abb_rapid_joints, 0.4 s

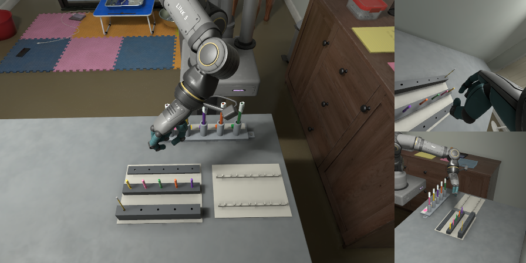R joints -124 -39 -105 99 -83 79 101, 533 -101 161, 4 -10 -99, 47 -87 11, 6, tips 14 26 90, 15 53 92, 6 36 62. Torso joints 527. Base. Camera 839 -30 602, -62 -1 -79, 0 100 -2
MoveAbsJ [-124.3,-38.9,-104.7,98.6,-83.5,78.6,100.5], vmax, fine, tool0;
g_MoveTo 6.0;
Set_thumb [14.1,25.9,90.5];
Set_index [14.8,52.8,91.9];
Set_middle [5.6,36.2,62.0];
Set_torso [526.9];
Set_base [0.0,0.0,0.0];

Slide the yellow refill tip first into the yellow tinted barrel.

MoveAbsJ [-138.5,-53.6,-117.5,67.1,-89.5,82.0,91.2], vmax, fine, tool0;
g_MoveTo 6.4;
Set_thumb [14.2,25.9,90.5];
Set_index [14.8,52.8,91.8];
Set_middle [5.6,36.3,61.4];
Set_base [0.1,0.0,0.0];
